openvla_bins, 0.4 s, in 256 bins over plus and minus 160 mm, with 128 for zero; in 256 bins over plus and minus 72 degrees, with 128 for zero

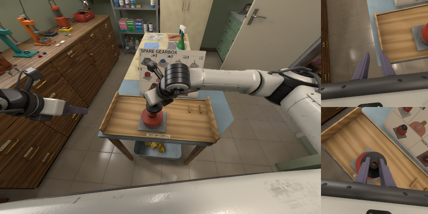R -32 -22 517, -29 20 94, 83 -44 34, 27. L -352 17 471, 6 14 99, 99 10 -7, 30. Base. Head -5 52. Camera 572, 0 -61 -79

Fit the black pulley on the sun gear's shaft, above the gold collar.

118 135 133 128 128 127 0 128 128 128 128 128 128 59 128 128 128 128 128
